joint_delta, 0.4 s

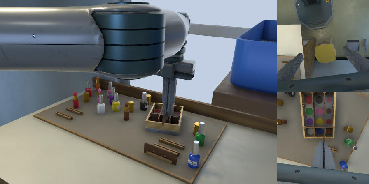R joints 100 77 -101 85 -88 89 9, 541 -634 99, 0 0 -100, -1 -100 0, 2. L joints 115 26 -73 128 -55 96 -72, 355 72 325, 0 0 -100, 0 100 0, 128. Torso joints 616. Base. Camera -109 -792 419, 87 34 -36, 38 -92 3

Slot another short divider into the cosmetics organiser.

R515447480445513494108498 L502500501498503502499500 T498 B500500500
